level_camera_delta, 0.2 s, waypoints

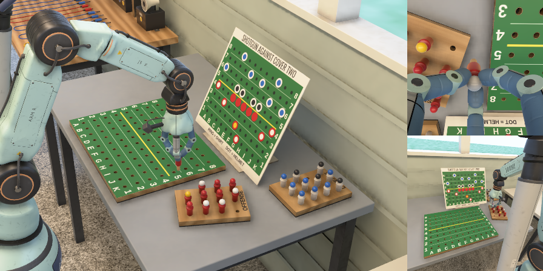R -65 954 1365, 1 100 0, 4 0 100, 9, tips 0 -13 144, 10 6 144, -10 6 143. Base. Camera 1092, 0 55 84, 100 -1 0

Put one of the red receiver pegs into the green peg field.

R455500529500500501505t500522486i474485478m526485479
